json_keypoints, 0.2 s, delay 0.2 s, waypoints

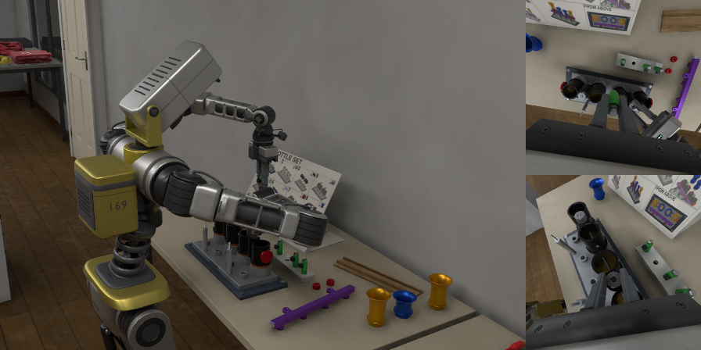R 400 19 154, 23 61 -76, 93 -36 0, 24. L 481 101 286, 0 -1 -100, -7 -100 1, 17. Base. Camera -533 -1413 931, 53 79 -33, 83 -55 2
{"right": {"points": [372.4, -53.8, 245.8, 379.7, 26.7, 154.5, 421.0, 10.8, 154.4]}, "left": {"points": [481.1, 102.0, 405.9, 479.6, 82.3, 286.0, 482.4, 119.6, 285.7]}, "base": [0.0, 0.0, 0.000]}

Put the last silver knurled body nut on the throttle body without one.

{"right": {"points": [372.5, -53.3, 246.3, 368.5, 31.1, 154.5, 432.1, 6.4, 154.4]}, "left": {"points": [480.9, 100.6, 406.4, 480.4, 90.6, 286.4, 481.7, 110.6, 286.4]}, "base": [0.1, 0.1, 0.000]}
